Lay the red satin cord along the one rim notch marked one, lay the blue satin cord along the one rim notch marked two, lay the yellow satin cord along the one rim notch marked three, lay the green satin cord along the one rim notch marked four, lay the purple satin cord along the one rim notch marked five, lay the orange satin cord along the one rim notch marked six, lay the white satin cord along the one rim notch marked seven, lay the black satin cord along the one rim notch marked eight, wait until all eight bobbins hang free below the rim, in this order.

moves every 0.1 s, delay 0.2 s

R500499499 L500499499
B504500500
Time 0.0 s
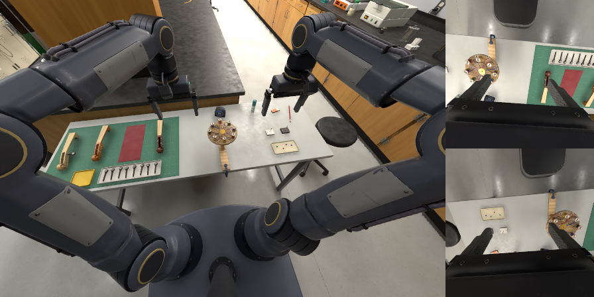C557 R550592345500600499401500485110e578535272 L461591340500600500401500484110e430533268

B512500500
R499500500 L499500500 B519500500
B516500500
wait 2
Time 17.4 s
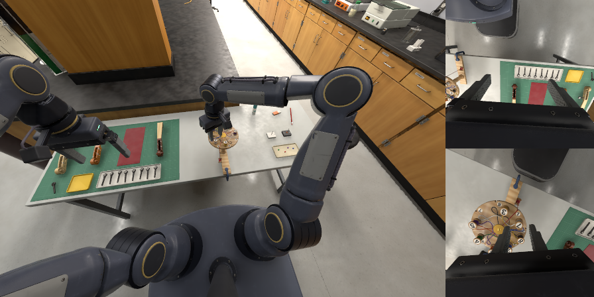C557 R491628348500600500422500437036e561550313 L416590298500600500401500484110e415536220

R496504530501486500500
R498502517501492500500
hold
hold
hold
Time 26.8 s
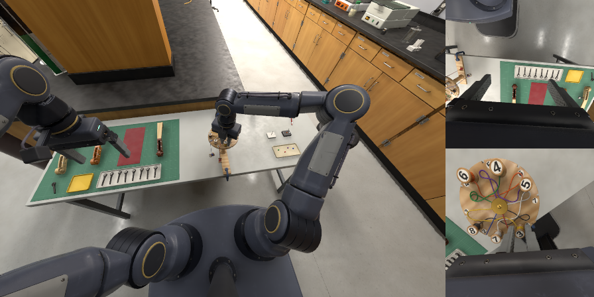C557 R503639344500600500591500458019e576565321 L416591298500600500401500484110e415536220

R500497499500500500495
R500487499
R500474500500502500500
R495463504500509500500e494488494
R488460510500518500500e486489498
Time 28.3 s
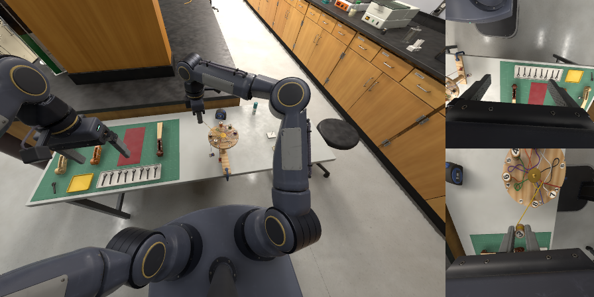C557 R472622365500600500515500401019e543564327 L416591298500600500401500484110e416536220

R467521506500520501500
R476516504501513501500
R487509502501507501500
hold
hold
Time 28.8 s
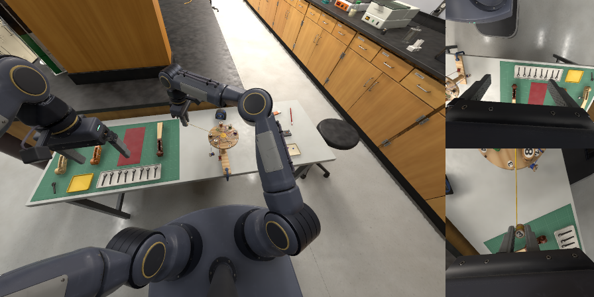C557 R455632369501600500477500403019e523574329 L416591298500600500401500484110e416536219

hold
hold
hold
hold
R498512500500499500500
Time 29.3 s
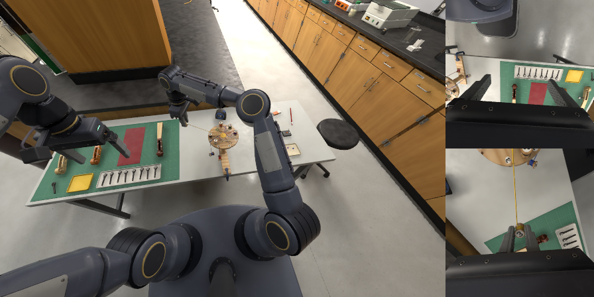C557 R454632369500600500476500403019e522574329 L416591298500600500401500484110e416536220

R496527500500499499500
R497540500499500498500
R500543500499500497500
R507543498499500496500
R514543496499500494500e499519508
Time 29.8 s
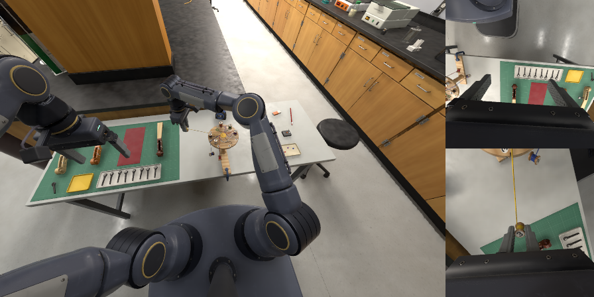C557 R453644369502600499476500403019e520578331 L416591298500600500401500484110e416536220

R521540493498500491500e500518507
R526538492497500488500e498518505
R533533490497500487500
R538527490497500487500
R538518490497500489500
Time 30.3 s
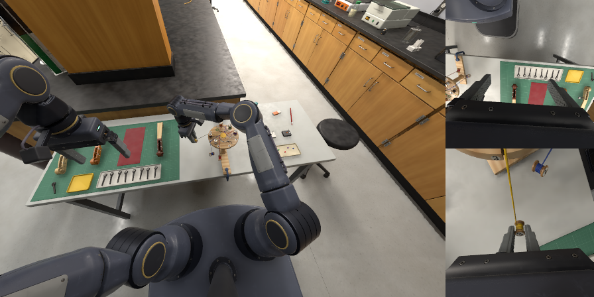C557 R462665367518598496476500403019e519587334 L416591298500600500401500484110e416536220

R533511491498500490517
R520504494499500494500
hold
R502499499
hold
